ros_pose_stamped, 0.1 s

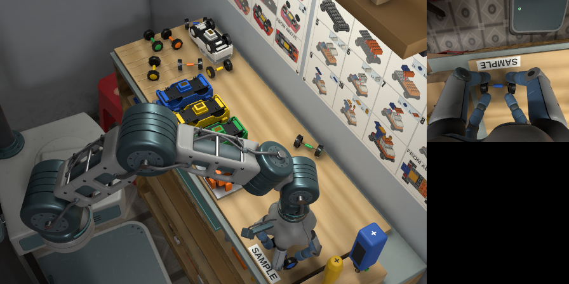R 433 -358 57, 0 0 -100, 73 69 0, 49, tips 0 -34 157, 34 0 157, 0 34 157, -35 0 157. Base. Camera 51 -813 1135, 26 57 -78, 91 -42 0
pose: {position: {x: 0.4333, y: -0.3578, z: 0.0565}, orientation: {x: -0.397, y: -0.918, z: -0.002, w: 0.000}}
gripper: {position: 0.0488}
thumb: {thumb_x: 0.0000, thumb_y: -0.0335, thumb_z: 0.1567}
index: {index_x: 0.0340, index_y: 0.0000, index_z: 0.1569}
middle: {middle_x: 0.0000, middle_y: 0.0343, middle_z: 0.1570}
ring: {ring_x: -0.0346, ring_y: 0.0000, ring_z: 0.1573}
base: {forward: 0.0000, left: 0.0000, turn_left: 0.000}

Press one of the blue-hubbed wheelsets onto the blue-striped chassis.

pose: {position: {x: 0.4319, y: -0.3418, z: 0.0874}, orientation: {x: -0.397, y: -0.918, z: -0.002, w: 0.000}}
gripper: {position: 0.0339}
thumb: {thumb_x: 0.0000, thumb_y: -0.0305, thumb_z: 0.1557}
index: {index_x: 0.0298, index_y: 0.0000, index_z: 0.1555}
middle: {middle_x: 0.0000, middle_y: 0.0293, middle_z: 0.1556}
ring: {ring_x: -0.0286, ring_y: 0.0000, ring_z: 0.1556}
base: {forward: 0.0001, left: 0.0000, turn_left: 0.000}
